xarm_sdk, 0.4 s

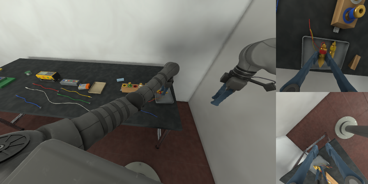R 520 -281 244, 0 0 -100, -95 32 0, 28. L 686 -15 60, 12 4 -99, 96 27 13, 24. Camera 97 24 628, 66 21 -72, 30 -95 0
right.set_servo_cartesian([519.6, -280.5, 244.3, -180.0, 0.0, -108.6])
right.set_gripper_position(194)
left.set_servo_cartesian([685.6, -14.6, 60.0, 172.6, -0.2, 105.5])
left.set_gripper_position(163)

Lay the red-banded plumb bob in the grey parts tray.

right.set_servo_cartesian([519.4, -280.9, 244.4, -180.0, -0.1, -108.6])
left.set_servo_cartesian([689.2, -14.0, 59.2, 172.5, -0.1, 105.8])
left.set_gripper_position(0)
